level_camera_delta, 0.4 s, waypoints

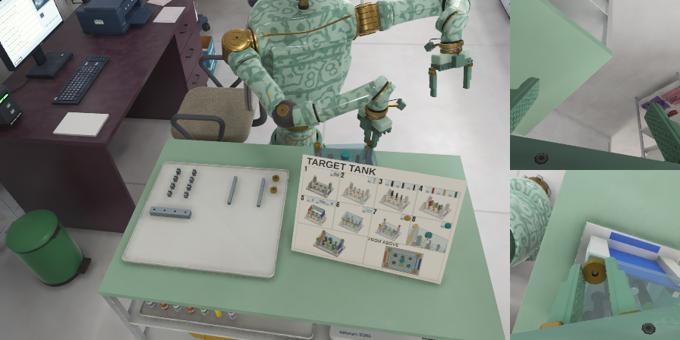R 312 943 983, 0 100 0, 47 0 -88, 22. L 574 825 1087, 10 92 -37, 96 0 28, 110. Base. Camera 1056, -6 73 68, 100 8 0

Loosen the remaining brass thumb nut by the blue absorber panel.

R500501500500500500515 L500500500 B500500500
